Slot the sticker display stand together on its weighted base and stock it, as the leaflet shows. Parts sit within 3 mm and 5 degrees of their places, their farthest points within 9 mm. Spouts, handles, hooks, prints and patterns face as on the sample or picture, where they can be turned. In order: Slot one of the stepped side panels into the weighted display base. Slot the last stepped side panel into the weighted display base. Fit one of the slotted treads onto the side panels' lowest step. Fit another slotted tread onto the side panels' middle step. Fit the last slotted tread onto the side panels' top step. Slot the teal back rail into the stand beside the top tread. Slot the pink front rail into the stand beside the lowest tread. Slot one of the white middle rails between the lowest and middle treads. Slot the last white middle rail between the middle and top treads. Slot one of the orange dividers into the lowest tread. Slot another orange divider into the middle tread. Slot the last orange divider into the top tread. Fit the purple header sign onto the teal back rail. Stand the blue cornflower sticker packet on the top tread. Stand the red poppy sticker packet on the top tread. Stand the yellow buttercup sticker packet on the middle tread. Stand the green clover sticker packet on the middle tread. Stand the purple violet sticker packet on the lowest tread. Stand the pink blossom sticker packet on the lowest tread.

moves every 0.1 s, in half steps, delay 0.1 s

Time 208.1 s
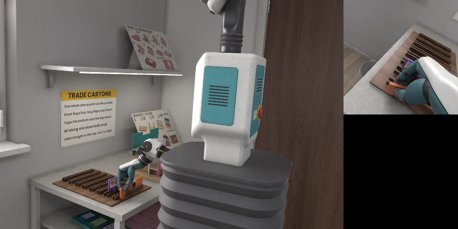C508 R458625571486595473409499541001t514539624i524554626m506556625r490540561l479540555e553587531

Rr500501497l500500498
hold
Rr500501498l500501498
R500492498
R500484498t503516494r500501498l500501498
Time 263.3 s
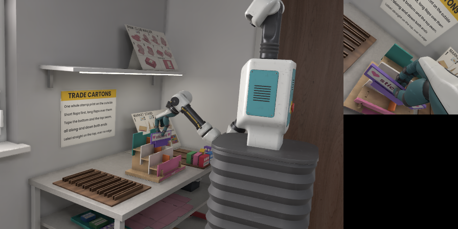C508 R493579651497600503416496553001t516538624i523555625m507553625r490543556l478542551e569577598

R461434570512496512500t500515494
R458438574512494514500
R458444576512494514500
R460458576512494514500
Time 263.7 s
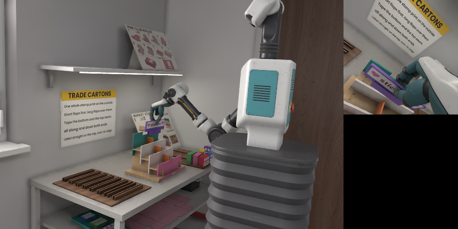C508 R484567667487599510414484549001t516538624i523555625m507553625r490543556l478542551e564570611

R463474571512496514500
R478500545508498510500
R491516519
R498516500502500502500
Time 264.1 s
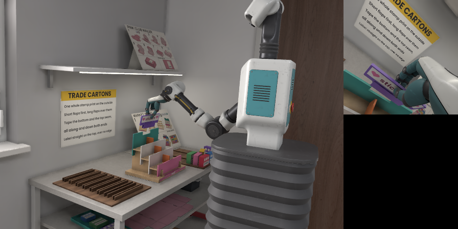C508 R477563679480597515415475546001t516538624i523555625m507553625r490543556l478542551e561563620

R501504496
hold
hold
R502506498503492505500
